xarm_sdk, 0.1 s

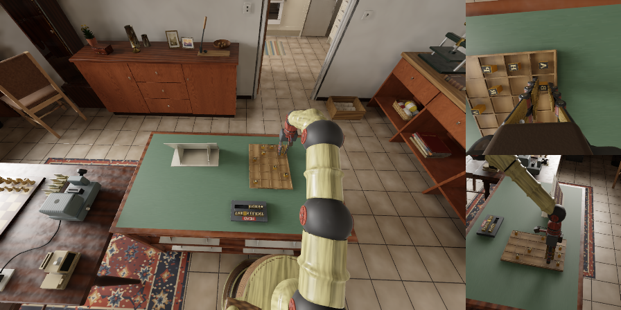R 800 59 45, 0 -1 -100, 17 -99 1, 19. Base. Camera 54 210 943, 58 14 -81, 23 -97 0
arm.set_servo_cartesian([799.7, 58.9, 45.2, 179.7, 0.3, 9.7])
arm.set_gripper_position(125)
base.move(0.0, 0.0, 0.0)

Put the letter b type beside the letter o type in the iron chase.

arm.set_servo_cartesian([799.4, 59.4, 62.0, 179.7, 0.3, 9.7])
arm.set_gripper_position(88)
base.move(0.1, 0.0, 0.0)
